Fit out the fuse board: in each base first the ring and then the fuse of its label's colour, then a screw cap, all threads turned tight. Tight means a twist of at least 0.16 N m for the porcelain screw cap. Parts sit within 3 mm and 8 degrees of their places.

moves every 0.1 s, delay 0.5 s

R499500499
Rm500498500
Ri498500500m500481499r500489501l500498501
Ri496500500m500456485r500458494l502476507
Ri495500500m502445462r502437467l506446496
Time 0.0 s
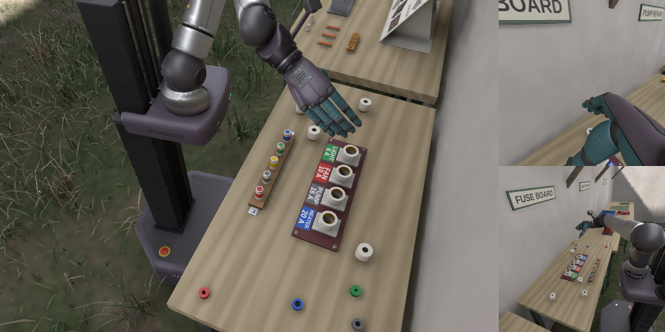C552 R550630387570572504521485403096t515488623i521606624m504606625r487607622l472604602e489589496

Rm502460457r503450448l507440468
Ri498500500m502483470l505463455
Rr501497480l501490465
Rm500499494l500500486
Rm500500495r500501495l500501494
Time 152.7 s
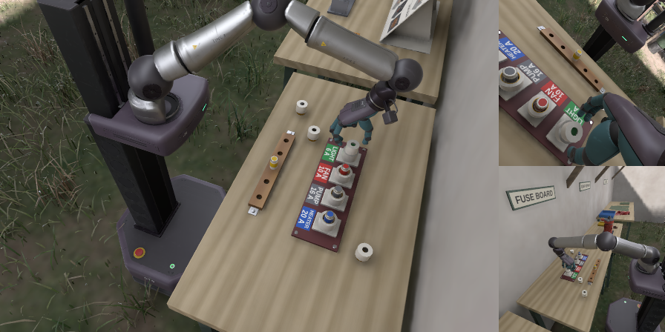C552 R573689418521598497404521516052t515513625i524580625m506580625r490540564l479539559e513614454

R482498529500433500500
R482499530499434500500
R482499530499434500500
R482500531499434500500
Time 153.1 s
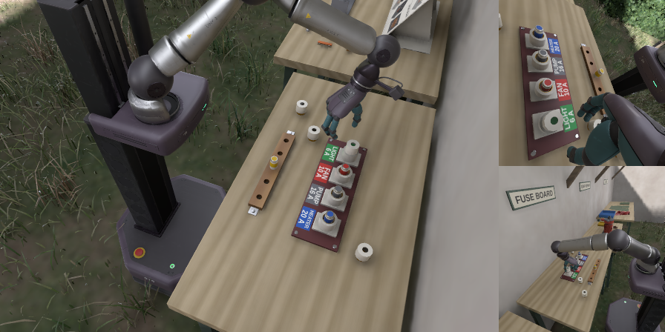C552 R568687427519598510414522453052t515513625i524580625m506580625r490540565l478539559e504605468

R483501531500434500500
R483502531500434500500
R483502532500434500500
R482503532500434500500
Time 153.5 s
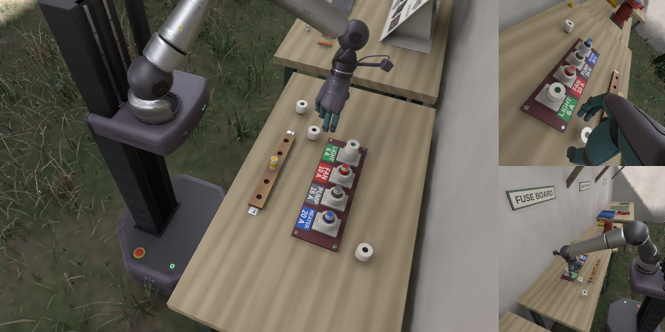C552 R562687436508598520466522409052t515513625i524580625m506580625r490540565l478539559e489594475

R482504532500434500500
R481505532500434499500
R482506532500434499500
R482507531500438499500
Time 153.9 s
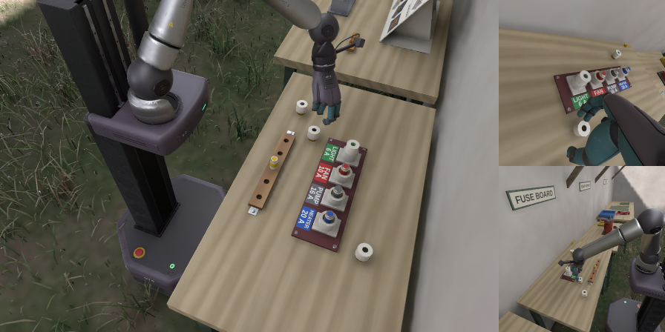C552 R556687446493598520534522408052t515513625i524580625m506580625r490540565l478539559e476583472

R484508528500443499500
R487509523500453499500
R490509517501463499500
R493509511501476500500
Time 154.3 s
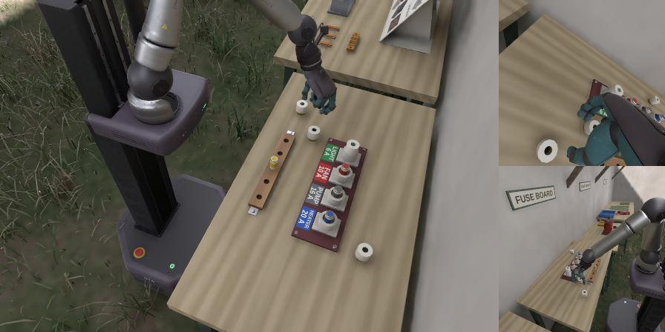C552 R550689456481598511585522453052t515513625i524580625m506580625r490540565l478539559e468575462

R495509506501485500500
R496506503
hold
hold
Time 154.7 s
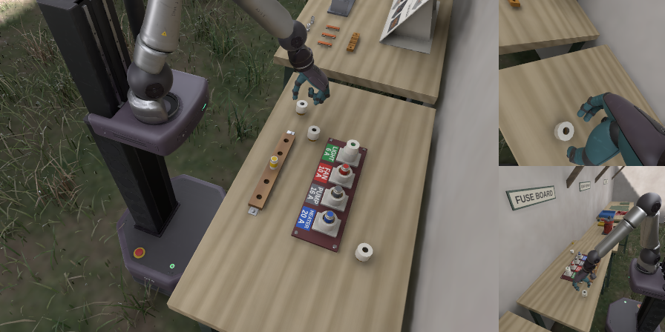C552 R545692464479598498597521509052t515513625i524580625m506580625r490540565l478539559e468572449

hold
hold
R499506499t500503500i500499500m500499500
R498512499500501499500t500510499i500496500m500496499r500501499l501501499
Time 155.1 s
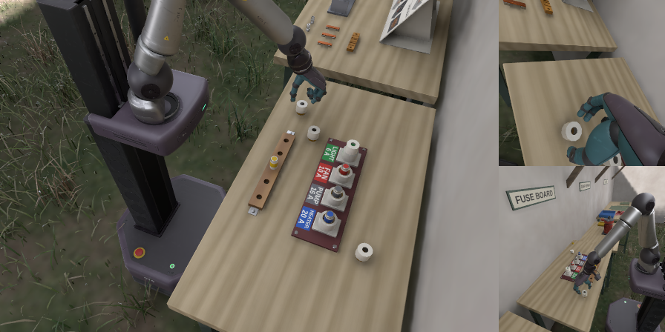C552 R544694466479598494594521526052t515513625i524580625m506580625r490540565l478539559e472573443

R498517499t500503500i500498500m500498500r500500501l501500500
R498517500t501510498i499494499m500494499r500500499l500500499
R499513500t500498500i500499500m501499500r500500501l500500501
R499509499
R499505499
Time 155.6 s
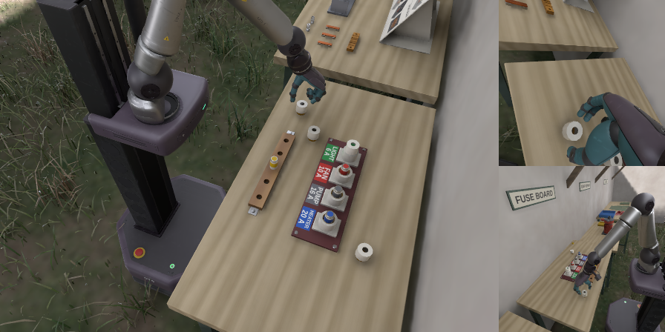C552 R544695466479598495594521526052t515513625i524580625m506580625r490540565l478539559e472573443

hold
hold
hold
hold
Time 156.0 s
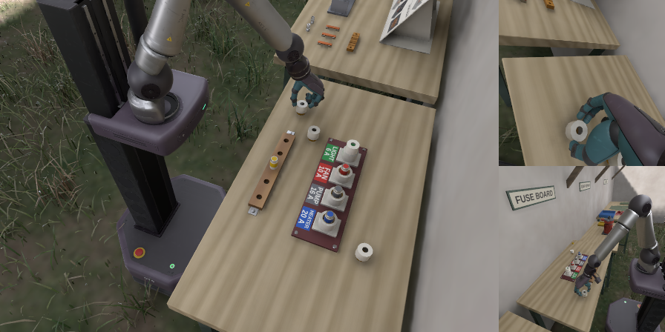C552 R543700466480598495594521525038t516522624i523575625m506575625r490540565l479539559e476574444

Rt500510500i500489500m500490500
Rt500504500i500498500m500499500
Rt500503500i500497500m500497500
Rt500501500i500498500m500499500
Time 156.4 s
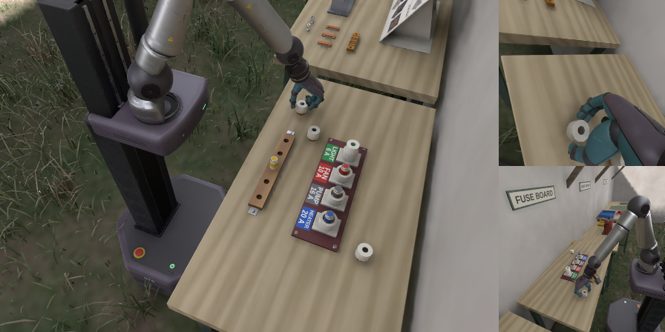C552 R543702466480598495594520526044t515518624i524576625m507576625r490540566l479539560e477575444

Rt501508498i499493499m499494499r500500498l500500498
Rt501515497i499491498m499492498r500500497
R499495500t501516496i499492498m499492498r500500497l501500497
R499487499500499500500t501516496i499491498r500500497
R500476494500493500500m500492498r500500497l501501497
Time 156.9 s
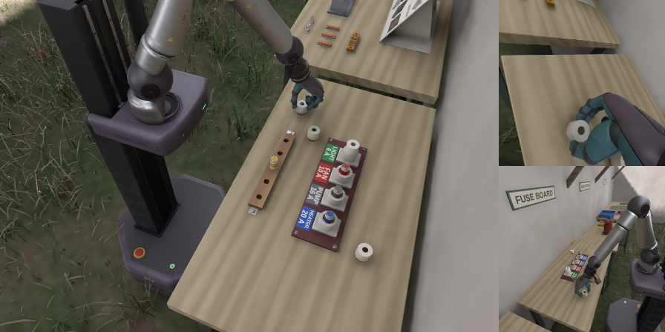C552 R543702466480598495594521526035t515522624i524572625m507573625r490540566l479539560e477575444

R503464486500483500500r500500497e482490469
R506460476500472500500r500500497l500500498e483492457
R509462469500462499500i499491498r500501497l500500498
R509467465500456499500
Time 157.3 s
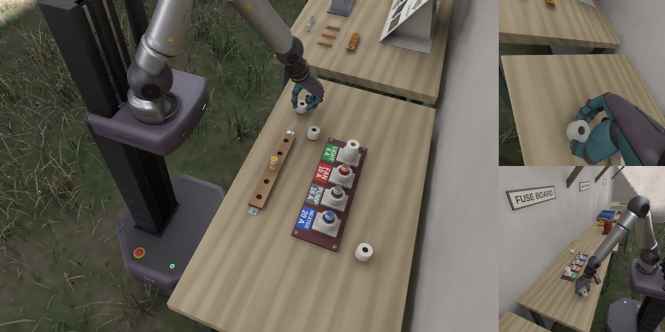C552 R543702466480598495594521526030t515525624i524569625m506569625r490540563l479539557e477575444

R511472460501450499500r500501498l500501498
R512476455501444499500
R513480451502440500500
R514483448502438499500r500501499l500501499
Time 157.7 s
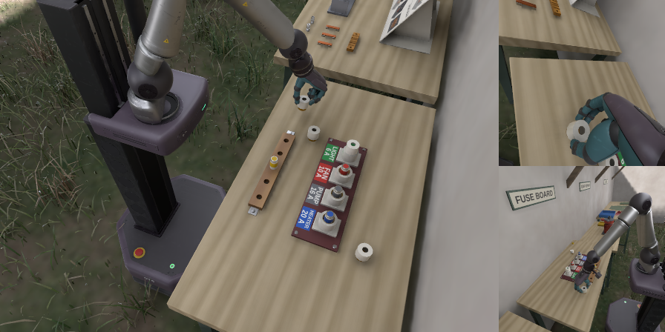C552 R544693463481598492590521538029t515525624i524569625m506569625r490540560l479540554e472572437

R513486447502437500500
R513489446501436500500
R513491446501436500500r499501499
R513493446501436500500
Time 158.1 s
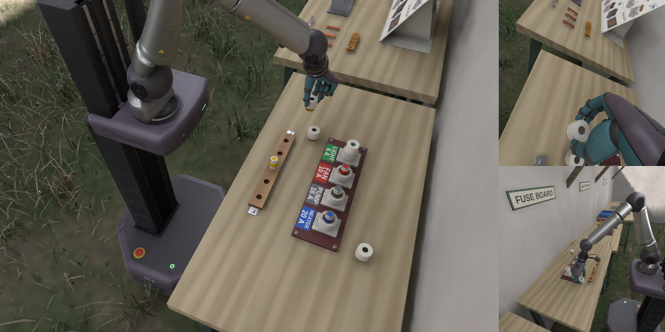C552 R548685453486598484567521572029t515525624i524569625m506569625r490541557l478540552e472574420

R513495446501437501500
R513497447500437501500
R514499447500437501500
R514500448499437501500
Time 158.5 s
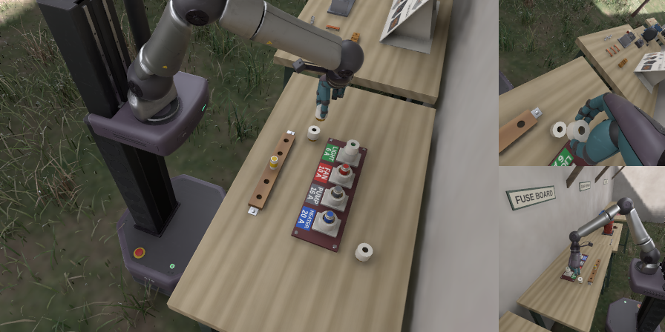C552 R554679435500598481500519598029t515525624i524569625m506569625r490542556l478542551e480583405

R512502455499446501500
R509503464499456501500
R507503473499466501500e512516499
R506504478499471501500e508525485
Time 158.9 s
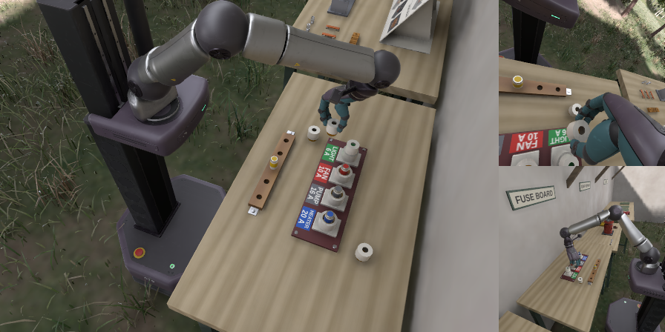C552 R560677419512598487438518576029t515525624i524569625m506569625r490543556l478542551e490595398

R505509483499477501500e506535474
R503515486499483500500e504540468
R502516491e503533476
R500513495
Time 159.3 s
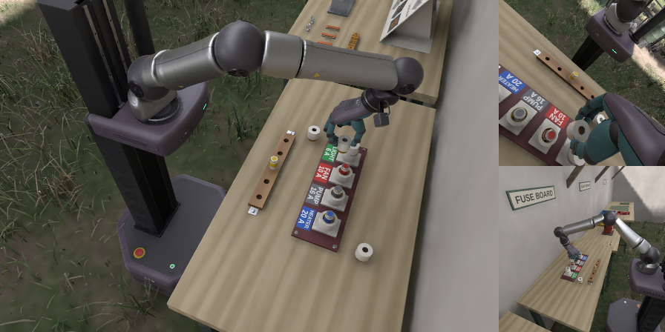C552 R564677406517598495407517533029t515525624i524569625m506569625r490543556l478542551e497603397

hold
R499503500
hold
hold
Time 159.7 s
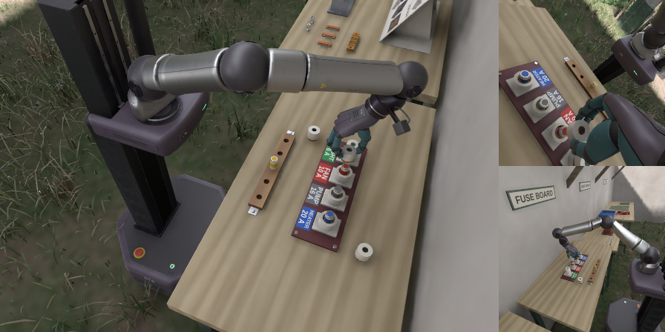C552 R567680399516599501401516500029t515525624i524569625m506569625r490543556l478542551e500612391

hold
hold
hold
hold
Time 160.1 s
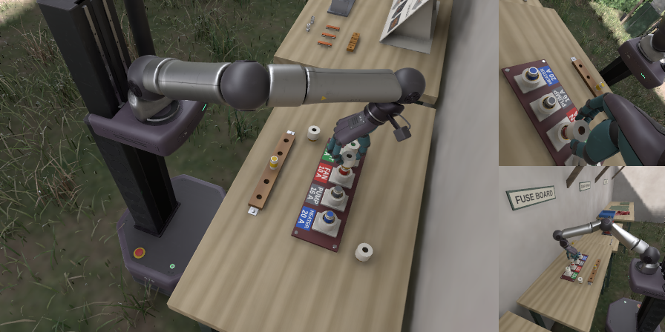C552 R567683397517599501401517497029t515525624i524569625m506569625r490543556l478542551e500617388

hold
R499499501
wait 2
R499500500
R499503500t500515497m501492497
R498505501
R498507501
R498507500
R499507500
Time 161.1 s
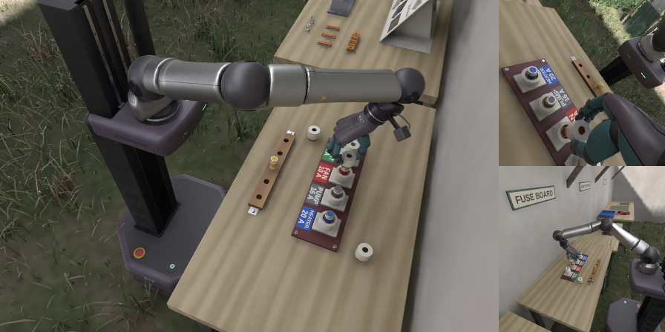C552 R567684398517599500401517497029t515525624i524569625m506569625r490543556l478542551e500617388

R499507499t503516496m499492497
R499507500
R499507500
R499507500
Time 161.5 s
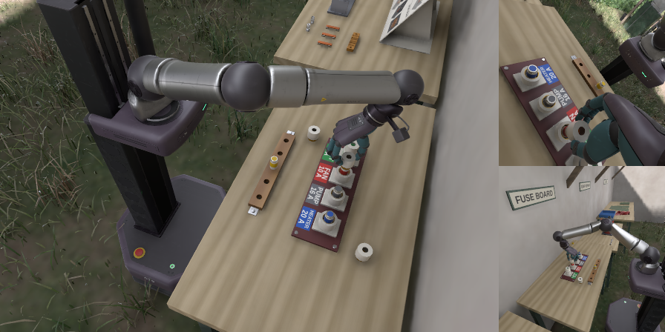C552 R567685398517599500401517497029t513524624i524568625m507569625r490543556l478542551e500617388

R499507499
R499506499
R499505500
hold
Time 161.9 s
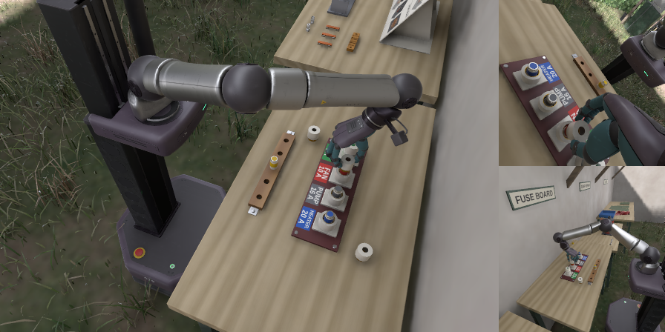C552 R567688398517599501401517497029t514524624i524568625m506569625r490543556l478542551e500618387

hold
hold
R499500501500509500500t502518495i498490497m500492497
R499500501500521500500t502519495i498489497m500491497
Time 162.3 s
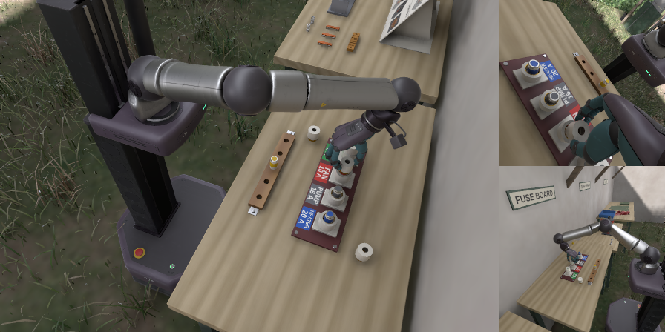C552 R567690398517599500401517497029t515525624i524568625m506569625r490543556l478542551e501619387

R499501501500541500500t502520495
R500501502500559499500
R500500502500572499500e484503480
R501500502501578500500
R501500501501580500500
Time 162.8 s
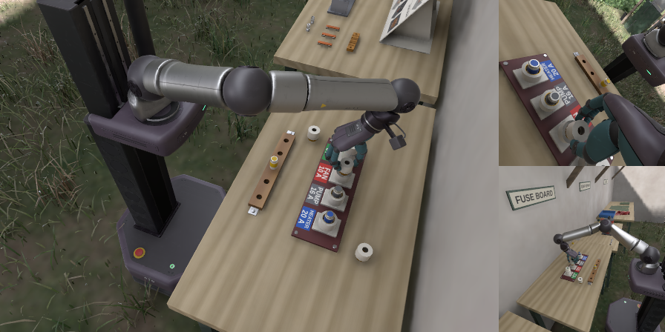C552 R567691398517599500401517498029t515525624i524568625m506569625r490543556l478542551e501619387

R501500501501581500500
R501500501501582499500
R501500500501582499500e456467486
R501500500501581499500
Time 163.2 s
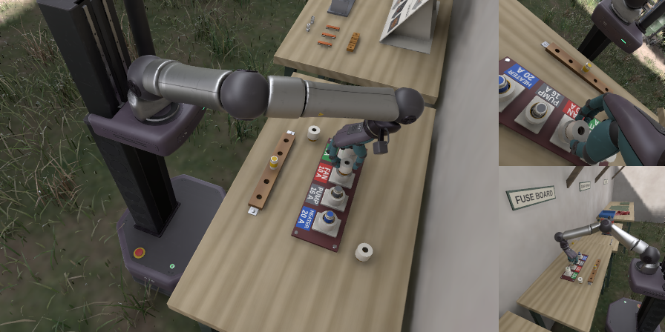C552 R567691398515598491413518547029t515525624i524568625m506569625r490543556l478542551e499620384

R501500499501581500500
R501500499500581499500
R500500499500581499500
R500500499500580499500
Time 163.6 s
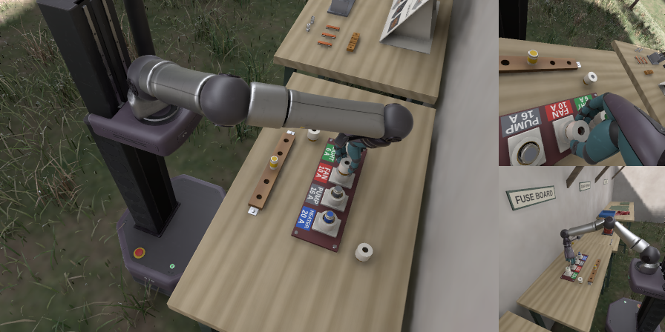C552 R567691398503598483479518596029t515524624i524568625m506569625r490543556l478542551e489616377

R499501499500578499500
R499501498500575499500
R498500498500571499500t505520494
R498500498499569499500
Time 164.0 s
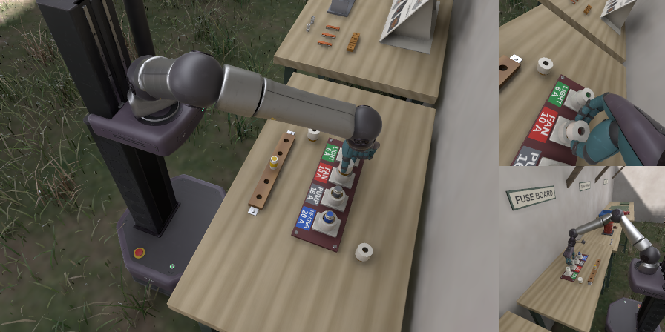C552 R567691398489598486560518578029t514524624i524568625m506569625r490543556l478542551e477602378

R498499499499569500500e529491587
R498499499499570500500
R497499500499574501500
R497499500499577501500
